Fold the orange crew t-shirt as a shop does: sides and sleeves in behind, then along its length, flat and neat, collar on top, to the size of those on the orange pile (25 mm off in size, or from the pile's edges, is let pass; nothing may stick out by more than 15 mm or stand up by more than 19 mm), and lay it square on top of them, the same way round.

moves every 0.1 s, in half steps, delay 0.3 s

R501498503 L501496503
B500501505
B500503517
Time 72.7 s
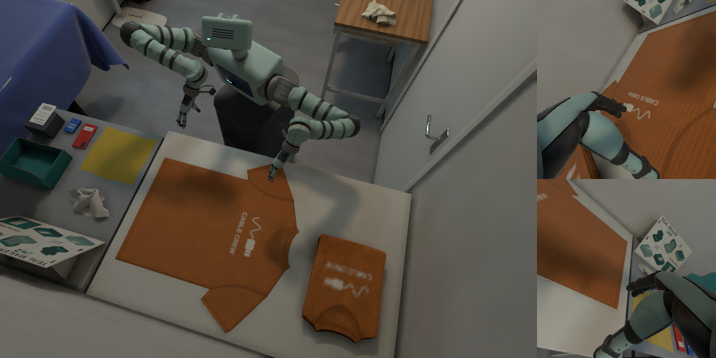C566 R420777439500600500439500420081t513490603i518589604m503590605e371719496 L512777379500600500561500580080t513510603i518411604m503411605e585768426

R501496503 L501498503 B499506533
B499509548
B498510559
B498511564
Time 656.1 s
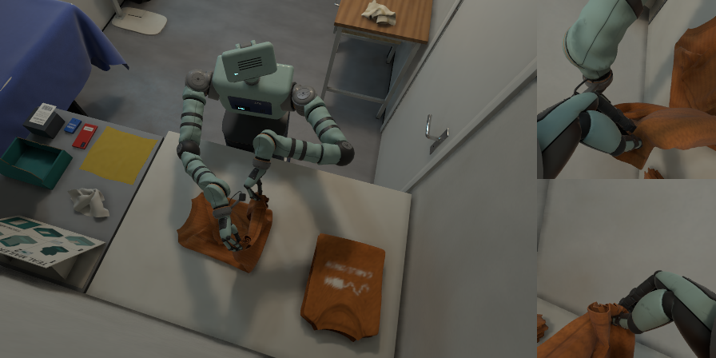C566 R477769302552568448476453415000t513530605i518543606m503542606e422778401 L492769348527583452573515567001t513473605i518458605m501458606e569752385

R479518509500502496500 L481516510499500495500
R482516508501500494500 L479516509499500495500
R482516508503500495500 L479516509
R479516509502502497500 L481516510499500497500
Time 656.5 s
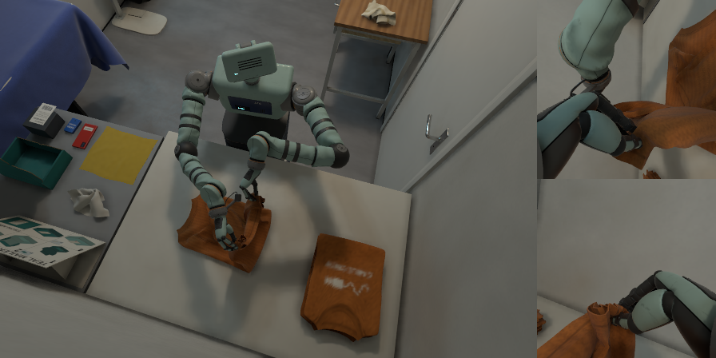C566 R473773303553567448473455415000t512530605i518543606m503542606e418783403 L488773349531582451573513567001t513473605i518458605m501458606e565753383

R481516510500502496500 L482518508499500495500
R482518508500502496500 L482516508499500495500
R482516508502502497500 L482516508499500495500
R481518510503502495500e483510506 L481516510
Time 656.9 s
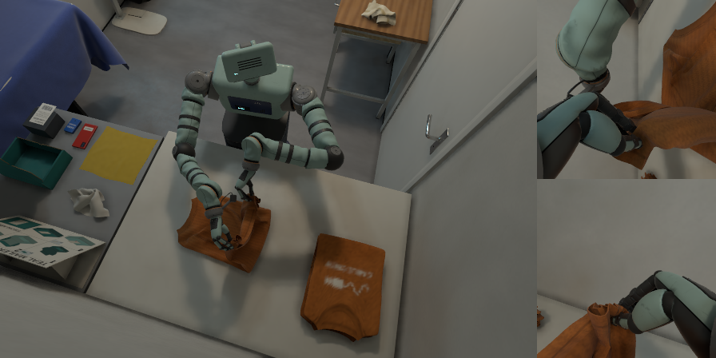C566 R469777304555566448471457414000t512530605i518543606m503542606e414787404 L484778350533580450574511567001t513473605i518458605m501458606e560754382

R481516510 L481516510499500497500
R482516508502500497500 L481518510499500495500
R482516508502500497500 L482516508
R482516508502500497500 L482516508499500497500
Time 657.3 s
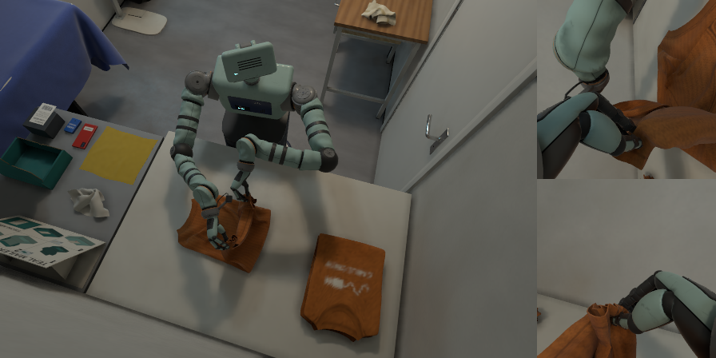C566 R465782305556564448468459414000t512530605i518543606m503542606e411791406 L480782351536579450574509567001t513473605i518458605m501458606e555756380

R482516508502502497500 L481518510499500497500
R481516510502502497500 L481518510499500497500
R481518510504500498500 L481516510499500497500
R482518508504500498500 L482516508499500497500
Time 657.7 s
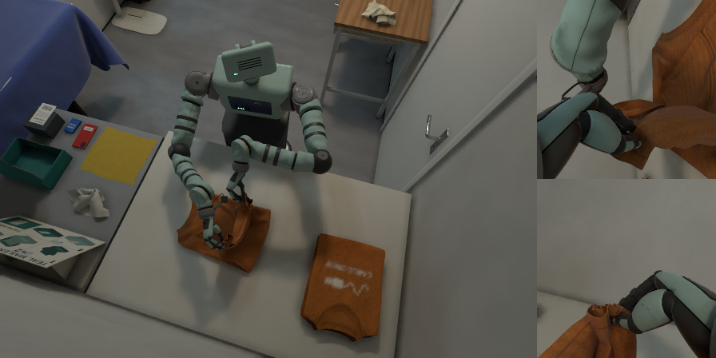C566 R461786307558564449467462414000t512530605i518543606m503542606e407794409 L476786352538577449574507567001t513473605i518458605m501458606e550757379

R482516508 L482518508499500497500
R482516508502502497500 L482518508499500497500
R482516508 L481516510499500497500
R482516508502500497500 L481516510
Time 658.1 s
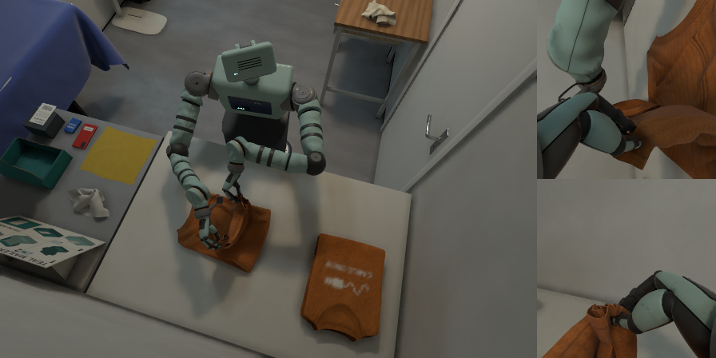C566 R457791308559564450466464413000t512530605i518543606m503542606e404797411 L472790354540576449574506567001t513473605i518458605m501458606e545759379

R482516508504500498500 L482516508499500497500
R482518508504502498500 L482516508499500497500
R482516508 L483516509499500497500
R483516509502500497500 L483518509499500497500
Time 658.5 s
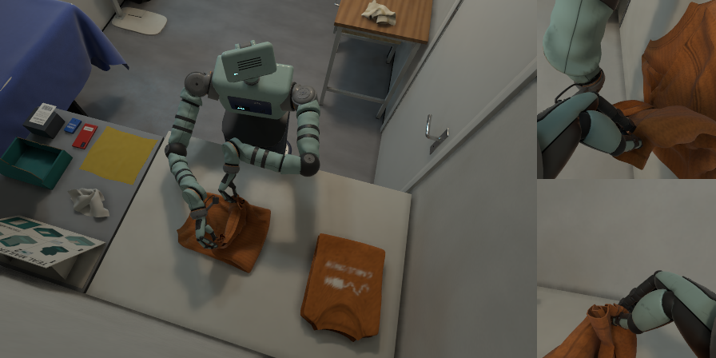C566 R452795309560563451464467413000t512530605i518543606m503542606e402800413 L467795355542575449574505567001t513473605i518459605m501458606e539761379

R483516509502500497500 L481516510
R482516508502502497500 L481516510499500497500
R482518508 L483518509
R482516508504500498500 L483516509499500497500
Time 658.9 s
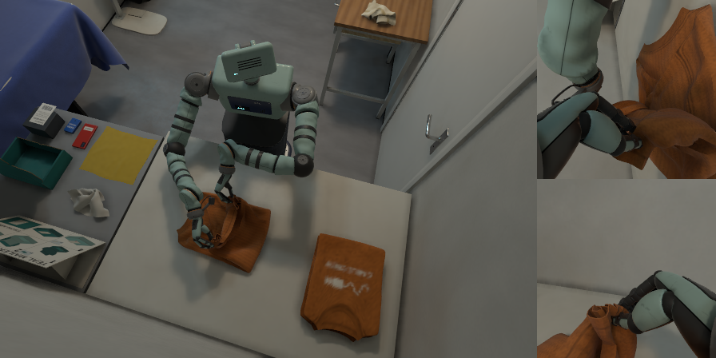C566 R448800311561563452463469412000t512530605i518543606m503542606e399802416 L463800356544574449574503567001t513473605i518459605m501458606e534764379

R482516508504500498500 L483516509
R482516508502502497500 L482518508499500497500
R484516507502502497500 L482518508
R483518509 L483516509499500497500
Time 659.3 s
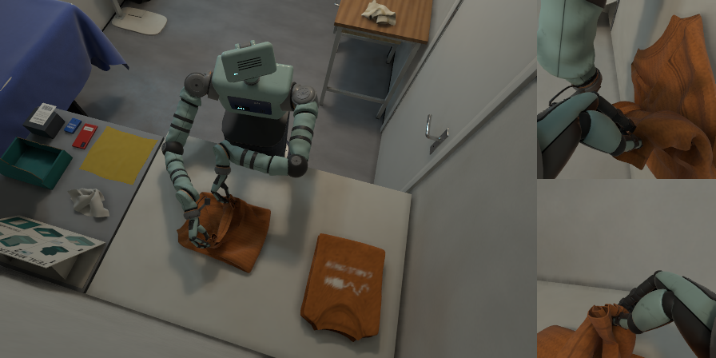C566 R443804312562562453461472412000t512530605i518543606m503542606e396804418 L459804358546572448574502568001t513473605i518459605m501458606e529766380

R484516507503500499500 L486514508
R493506505 L492508507498500499500
R498500503501500498500
hold
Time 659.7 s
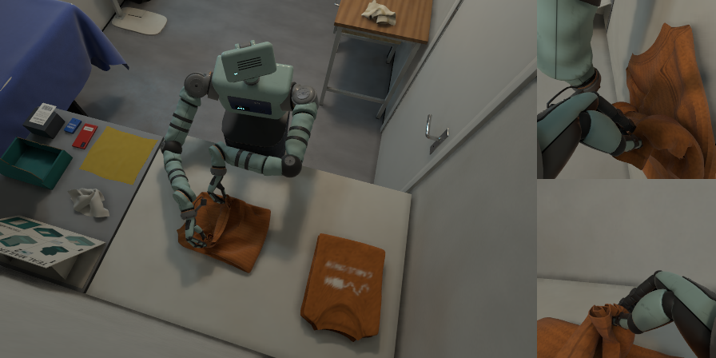C566 R439809313563562453460474412000t512530605i518543606m503542606e394806421 L455809359548571448573500568001t513473605i518459605m501458606e524769381

hold
hold
hold
R498498503503500495500 L498498503498500496500
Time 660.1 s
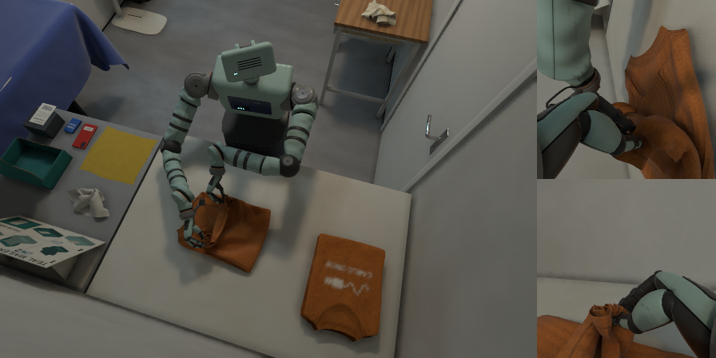C566 R438810313564561454460475412000t512530605i518543606m503542606e393807422 L454810359548571448573501568001t513473605i518459605m501458606e522770381

R494498503505502491500 L493498505498500492500
R491498504506502490500 L490498506498500492500
R493498505507500488500 L492498507498500492500
R493498505507500488500 L492498507496500491500
R491498504506502490500 L493498505496500491500
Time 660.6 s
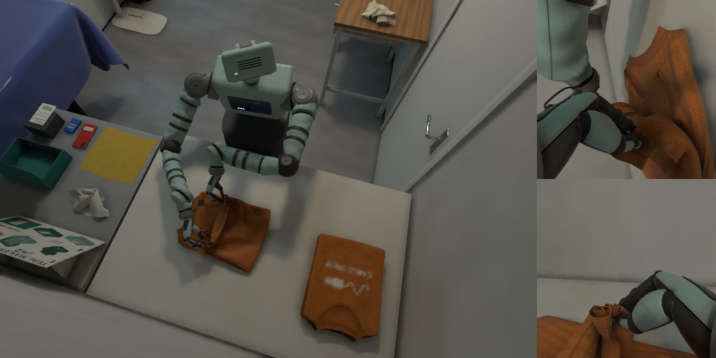C566 R438810314566560454458478412000t512530605i518543606m503542606e393807422 L453810360550569447573499568001t513473605i518459605m501458606e520770382

R491498504506502490500 L494500506498500492500
R493498505507500488500 L493500508498500492500
R493498505507500488500 L492498507498500492500
R493498505506502490500 L493498505497500494500
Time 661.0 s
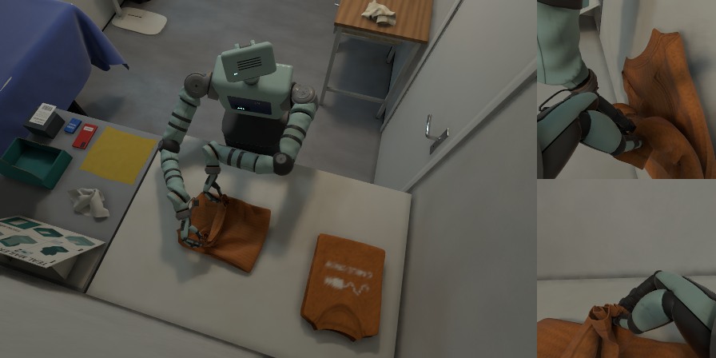C566 R436810314571556457456487411000t512530605i518543606m503542606e391806422 L451810360555564446573495568001t513473605i518459605m501459606e515769383

R493498505506502490500 L493498505495500493500
R494498503507500488500 L493498505496500491500
R494498503507500488500 L492500507498502492500
R493498505506502490500e494492499 L493500508498502492500
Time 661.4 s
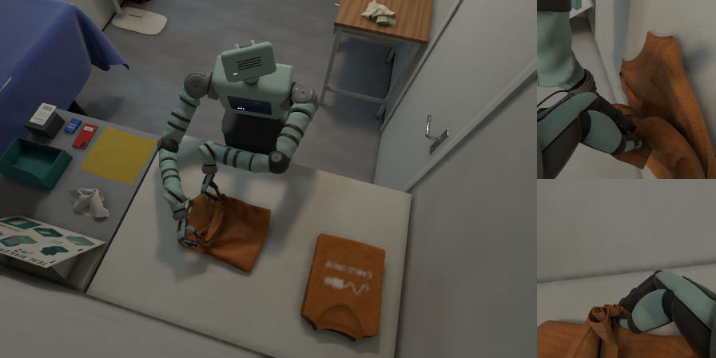C566 R434811315575552459455494411000t512530605i518542606m503542606e390806423 L449810361558560445573492568001t513473605i518459605m501459606e511769385

R491500504507502488500 L493500508498500492500
R491502504507500488500 L492502507496500491500
R490504506505500487500 L492506507496500491500
R492504507505500487500 L492506507496500491500
